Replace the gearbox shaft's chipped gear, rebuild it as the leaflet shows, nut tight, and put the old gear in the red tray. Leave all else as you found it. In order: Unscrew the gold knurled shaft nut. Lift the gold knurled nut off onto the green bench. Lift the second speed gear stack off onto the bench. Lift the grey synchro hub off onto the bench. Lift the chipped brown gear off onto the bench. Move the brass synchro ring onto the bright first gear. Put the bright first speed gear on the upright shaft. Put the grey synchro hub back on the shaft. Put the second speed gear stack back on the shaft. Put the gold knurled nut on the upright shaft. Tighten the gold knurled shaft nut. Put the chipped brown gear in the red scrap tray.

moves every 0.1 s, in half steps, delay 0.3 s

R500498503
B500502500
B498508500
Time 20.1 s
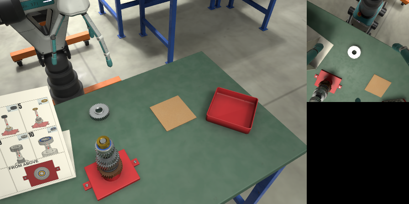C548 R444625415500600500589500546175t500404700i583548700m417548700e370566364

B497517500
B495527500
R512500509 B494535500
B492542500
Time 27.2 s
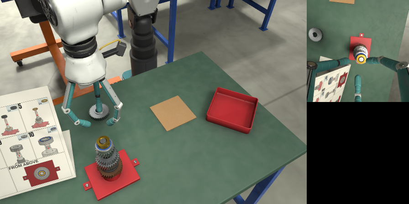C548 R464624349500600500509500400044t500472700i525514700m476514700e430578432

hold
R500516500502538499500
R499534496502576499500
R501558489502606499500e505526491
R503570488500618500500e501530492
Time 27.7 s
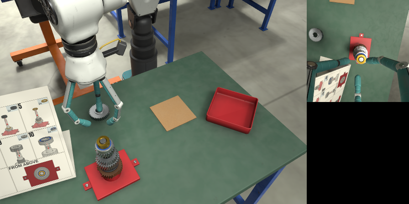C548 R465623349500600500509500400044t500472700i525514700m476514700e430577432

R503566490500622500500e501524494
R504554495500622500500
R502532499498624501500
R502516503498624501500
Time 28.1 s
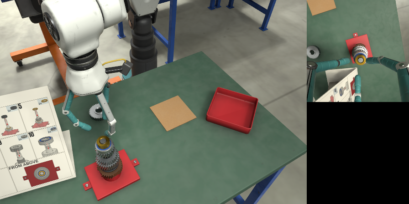C548 R465631348500600501464501407044t500472700i525514700m476514700e430580431

R501504504498624501500
R501500504499624498500e505502496
R501498504499624498500
R501496504500624500500
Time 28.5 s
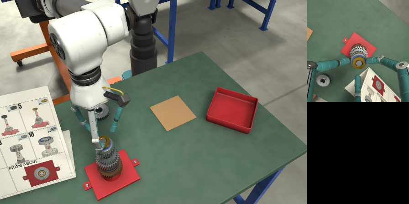C548 R465638346500600500414500449044t500472700i525514700m476514700e429583430

R501496504500624500500e510496500
R501496504500616500500
R501496504500586500500
R499498506500550500500
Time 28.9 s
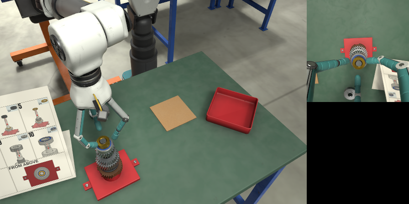C548 R465638346500600500401500514044t500472700i525514700m476514700e429583431

R501498504
hold
hold
hold
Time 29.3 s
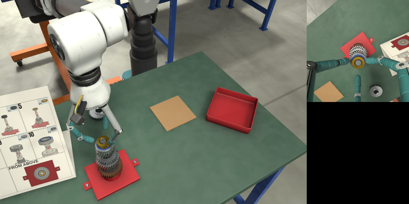C548 R465638346500600500421500561044t500472700i525514700m476514700e429582431

R501508504500498500500t500501500i499500500m502500500
R500520503500496500500m501500500
R498528504500492500500
R500528503498492501500m501499500
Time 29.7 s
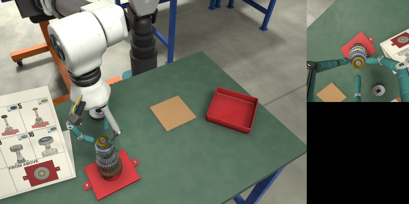C548 R465638346500600500423500564044t500472700i525514700m476514700e429582431

R500518503t500501500i499499500
R501510504498498501500
hold
R501500504500502500500
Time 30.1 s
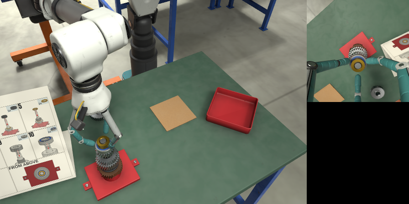C548 R465642346500600500421500561042t500472700i524514699m477513700e428583431

hold
R501498504t500503500i498499500m503499500
Rt500505500i496498500m504497500
Rt500505500i496498500m504497500
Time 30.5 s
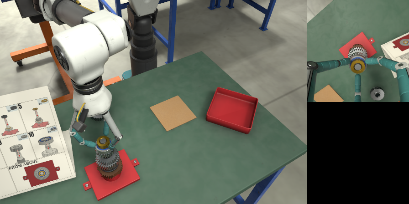C548 R465644346500600500421500561040t500473700i523513699m478513700e427584430

Rt500505500i496498500m504497500
Rt500501500i496497500m505498500
Rt500502499i498499499m502499499
Rt500509497i489494496m511494496
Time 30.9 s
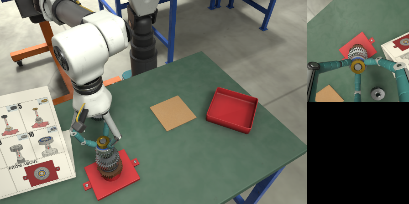C548 R465644346500600500421500561031t500478700i520511700m482510700e427584430

Rt500518494i480488492m520489492
Rt500522492i474485489m526485489
Rt500521493
hold
Ri476484490
Rm526486489
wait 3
R499496506500484500500
R499496506500468500500
R499496506500456500500e512504496
R500496507500450500500
R500496507500448500500i478481490m528489489
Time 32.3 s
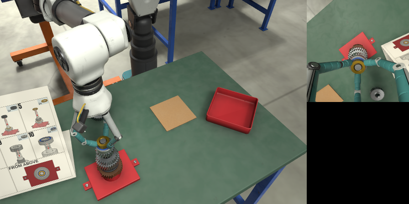C548 R465644346500600500419500558027t500480699i517511699m483509699e427584430

R502496506500448500500
R501496504500448500500i480477490m529494489
R501496504500448500500i482475490m530496490
R501496504500448500500i483473490m531498490
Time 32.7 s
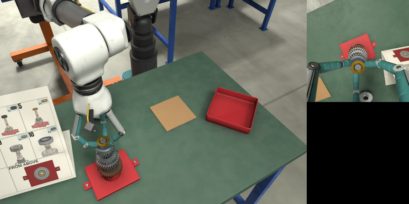C548 R465644346500600500407500535027t500480698i515514699m482505699e427584430

R501494504500442500500i485470490m532500490e510502500
R501494504499418498500i486469490m532501490
R501494504499392498500i486468489m533502489
R501494504499370498500e506504498
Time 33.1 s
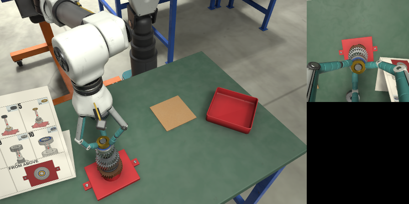C548 R465644346500600501400500509027t500480698i513516699m481503699e427585430

R503496500499360498500t500519494i478475489m526495490
R506496498499356498500i474480489m521492491
R509496498499354498500i472482489m519491492
R510496500499354498500e513506497
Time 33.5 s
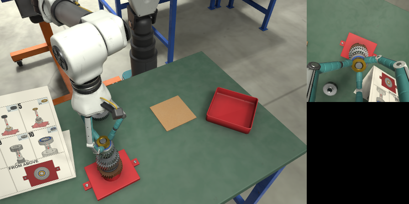C548 R464644347500600501411500454028t500480698i524508699m489511698e426585430

R510496503500354500500
R510496503500354500500
R511496504500354500500
R512496506500354500500i473479488m522491491
